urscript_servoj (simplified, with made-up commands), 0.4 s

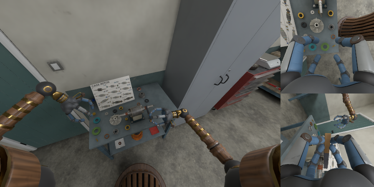R joints 84 38 -105 98 125 -74 -33, 502 -85 200, -13 99 -5, 85 13 51, 23, tips 0 -22 176, 20 4 175, 1 20 175, -21 -4 175. L joints 92 70 -89 120 95 -89 91, 492 399 284, 0 -42 -91, -47 -80 37, 79, tips 0 49 179, 50 0 179, 0 -50 179, -49 0 179. Torso joints 469. Base. Head 0 46. Camera 114 1 895, 69 0 -72, 0 -100 0
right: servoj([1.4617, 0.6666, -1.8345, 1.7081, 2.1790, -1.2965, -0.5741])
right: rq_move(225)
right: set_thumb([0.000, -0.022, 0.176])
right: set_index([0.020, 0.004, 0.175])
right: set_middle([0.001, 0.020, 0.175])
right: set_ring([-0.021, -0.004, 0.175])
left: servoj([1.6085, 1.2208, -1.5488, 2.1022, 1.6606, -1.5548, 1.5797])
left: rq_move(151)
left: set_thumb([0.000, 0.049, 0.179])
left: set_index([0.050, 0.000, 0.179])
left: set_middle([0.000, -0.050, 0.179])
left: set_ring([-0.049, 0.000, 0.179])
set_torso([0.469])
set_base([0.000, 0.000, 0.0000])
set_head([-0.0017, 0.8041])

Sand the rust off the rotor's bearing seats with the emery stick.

right: servoj([1.3415, 0.6405, -1.7553, 1.5613, 2.1851, -1.3241, -0.6496])
right: rq_move(245)
right: set_thumb([0.001, -0.014, 0.171])
right: set_index([0.008, -0.012, 0.167])
right: set_middle([-0.012, 0.007, 0.167])
right: set_ring([-0.008, 0.011, 0.167])
left: servoj([1.6097, 1.2212, -1.5482, 2.1037, 1.6612, -1.5550, 1.5800])
left: set_thumb([0.000, 0.050, 0.179])
left: set_ring([-0.050, 0.000, 0.179])
set_base([0.000, 0.000, 0.0001])
set_head([-0.0043, 0.8067])
